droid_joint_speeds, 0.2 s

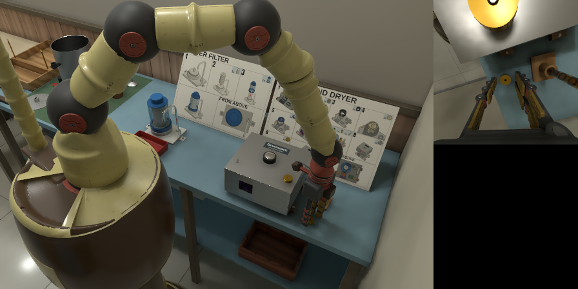R joints 43 42 37 74 0 25 50, 470 -411 36, 0 -1 -100, 100 -6 0, 45. Torso joints 426. Base. Camera -236 -666 969, 55 50 -67, 66 -75 -2

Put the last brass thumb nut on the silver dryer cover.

[0.00, 0.05, 0.01, -0.03, 0.00, -0.02, 0.00, 0.66, 0.000, 0.000, 0.000, 0.00]
